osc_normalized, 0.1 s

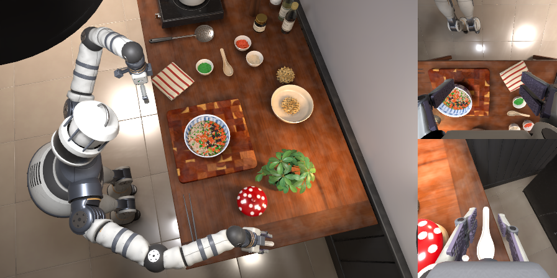R 674 -434 103, 55 -19 -81, -33 -95 0, 43. L 334 231 291, 0 0 -100, 0 100 0, 120. Camera 423 -422 1382, 10 33 -94, 98 -22 2

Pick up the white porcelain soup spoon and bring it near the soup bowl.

[0.007, -0.005, -0.031, 0.000, 0.000, 0.000, 0.28, 0.000, 0.000, 0.000, 0.000, 0.000, 0.000, -1.00]
